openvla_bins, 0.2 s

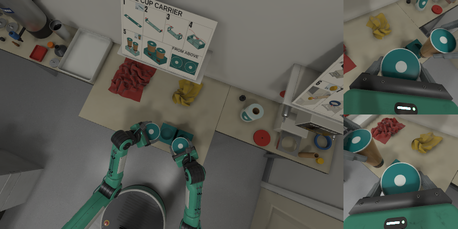R 43 164 959, -29 -49 82, 91 -41 8, 93. L -101 91 950, 58 -11 81, 41 90 -17, 93. Base. Camera 1973, 0 -19 -98

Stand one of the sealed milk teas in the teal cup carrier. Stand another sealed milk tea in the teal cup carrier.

136 117 136 127 121 92 208 155 129 142 129 136 165 208 128 128 128
